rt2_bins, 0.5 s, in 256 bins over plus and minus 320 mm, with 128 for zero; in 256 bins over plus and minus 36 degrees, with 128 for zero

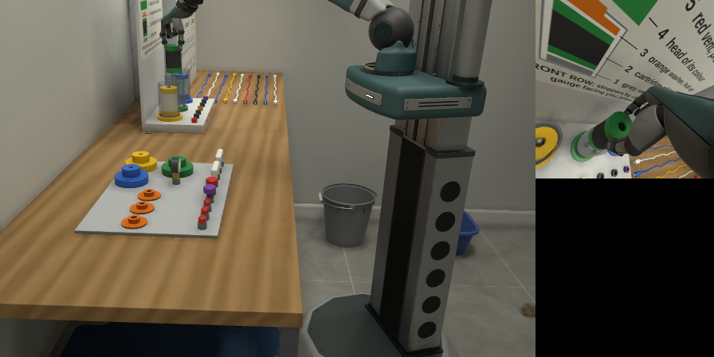R 560 -578 253, 0 1 -100, 64 -77 -1, 31, tips 16 15 124, 15 78 125, 6 45 63. Base. Camera 757 1298 518, -26 -89 -37, -96 27 3

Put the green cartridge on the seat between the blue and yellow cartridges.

0 127 125 127 128 128 126 211 128 128 128 128 128 128 128 128 128 128 128 128
